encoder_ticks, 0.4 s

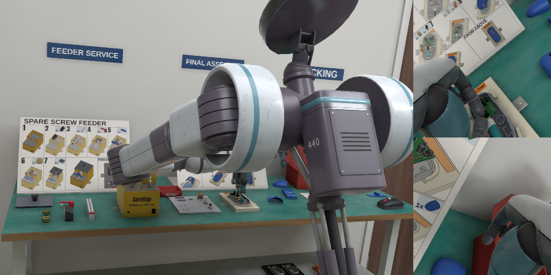R joints 120 54 -105 83 53 -70 67, 867 -479 122, -10 -18 -98, 86 -50 0, 40, tips 21 16 153, 21 100 155, 9 54 93. L joints 89 18 -80 108 29 -88 72, 658 -159 54, 1 0 -100, -98 21 -1, 0, tips 24 -45 133, 27 -70 136, 9 -55 79. Torso joints 435. Base. Camera -741 604 563, 90 -39 -19, -38 -92 9
3410,2658,855,2992,2655,1249,2808,40,21,16,153,21,100,155,9,54,93,3063,2247,1139,3280,2374,1049,2866,0,24,-45,133,27,-70,136,9,-55,79,435,0,0,2048

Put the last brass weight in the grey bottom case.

3410,2658,855,2992,2654,1250,2808,41,21,17,153,21,99,154,9,54,92,3054,2226,1129,3262,2360,1069,2858,0,25,-51,130,28,-64,133,9,-55,78,436,0,0,2048
